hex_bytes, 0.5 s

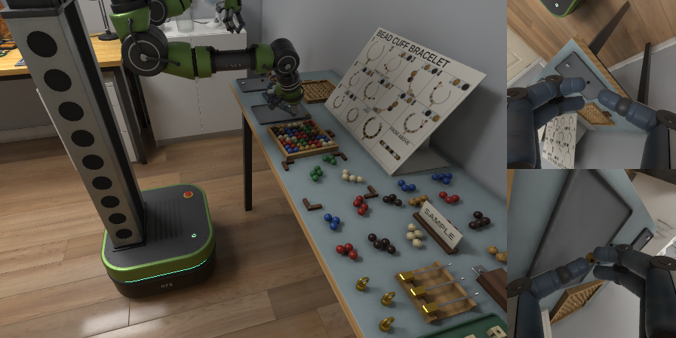R 87 461 907, -20 73 66, -73 -56 40, 3, tips 0 -11 129, 12 10 131, -12 8 131. L -73 346 1360, 13 87 -48, 52 35 77, 13, tips 0 15 130, 12 -15 131, -12 -14 131. Base. Camera 1308, 0 63 77, 100 0 0

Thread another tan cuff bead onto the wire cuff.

63D8CC76562E686513FC28008008008008008008008008007FD7FE801800800800E73800800800800800800800800800800800800
